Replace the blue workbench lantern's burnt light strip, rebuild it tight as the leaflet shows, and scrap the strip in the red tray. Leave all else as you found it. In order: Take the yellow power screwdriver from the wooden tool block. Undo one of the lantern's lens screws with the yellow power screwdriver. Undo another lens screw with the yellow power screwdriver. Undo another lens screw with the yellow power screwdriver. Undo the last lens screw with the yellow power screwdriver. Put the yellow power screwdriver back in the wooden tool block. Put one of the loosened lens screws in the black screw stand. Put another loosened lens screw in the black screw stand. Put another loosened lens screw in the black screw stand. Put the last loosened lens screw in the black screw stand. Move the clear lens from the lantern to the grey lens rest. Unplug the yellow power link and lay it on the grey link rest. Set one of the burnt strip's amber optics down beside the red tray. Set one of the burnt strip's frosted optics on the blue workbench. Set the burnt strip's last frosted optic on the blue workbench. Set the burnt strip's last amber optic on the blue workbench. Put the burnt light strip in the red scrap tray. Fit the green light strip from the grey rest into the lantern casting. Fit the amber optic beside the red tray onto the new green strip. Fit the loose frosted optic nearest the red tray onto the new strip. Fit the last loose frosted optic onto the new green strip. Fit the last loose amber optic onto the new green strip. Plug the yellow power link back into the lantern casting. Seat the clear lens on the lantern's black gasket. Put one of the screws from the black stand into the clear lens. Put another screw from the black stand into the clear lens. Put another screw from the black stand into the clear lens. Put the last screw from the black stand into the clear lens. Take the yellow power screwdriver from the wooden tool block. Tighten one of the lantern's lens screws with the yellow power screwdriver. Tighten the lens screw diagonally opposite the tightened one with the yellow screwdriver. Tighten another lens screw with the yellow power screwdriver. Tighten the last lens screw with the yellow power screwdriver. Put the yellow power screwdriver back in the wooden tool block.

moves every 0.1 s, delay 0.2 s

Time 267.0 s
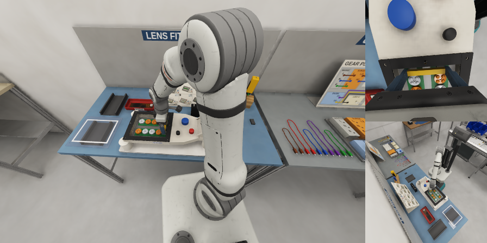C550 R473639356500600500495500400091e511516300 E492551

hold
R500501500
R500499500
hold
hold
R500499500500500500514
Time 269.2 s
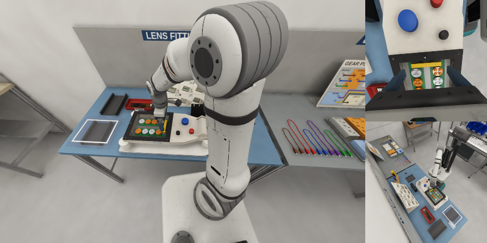C550 R470628355500600503495503400102e514513292 E492551

R440491483517500499492
R439492483518500500492
R438494483518500500492
R438497483518500500492
R438500483518500500492
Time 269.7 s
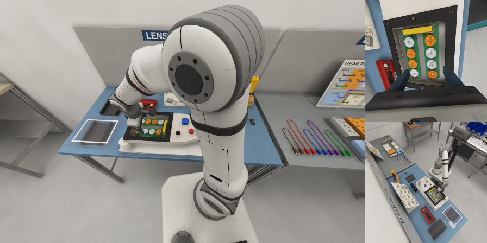C550 R441624348502595532496532406078e502515287 E492551

R439502483518500500492
R439504483518500499492
R439507483518500499492
R439510482518500500492
R440512482518500500492
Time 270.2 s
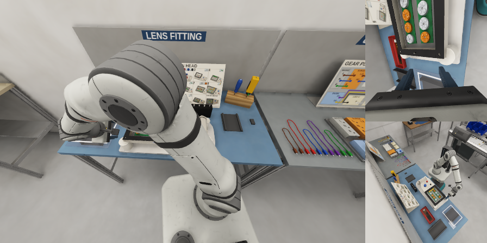C550 R408625339504579562497562421058e477526283 E492551

R441515483518500500492
R442517483517500499492
R443518483517500499492
R447519484516499499492
R463523489511499500492
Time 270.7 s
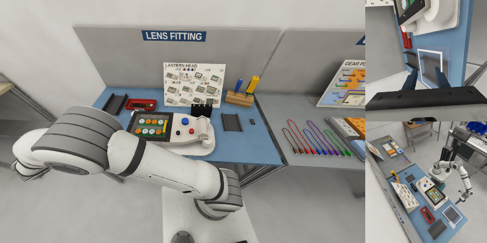C550 R377632329505555583497583445038e449552274 E492551

R480523495506499500492
R493514499503500500492
R498505501501500500492
R500501501500500500494
R501500501
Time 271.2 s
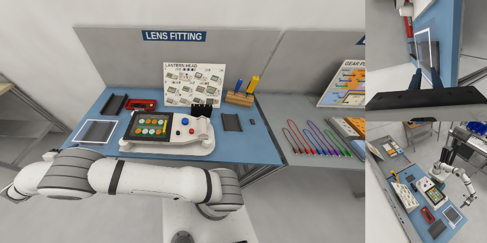C550 R363642325506542591498591458018e440568271 E492551

R500501501501500500500
R500505502506499500500
R501511503512500499500
R500519505520500499500
R500523506526500499500
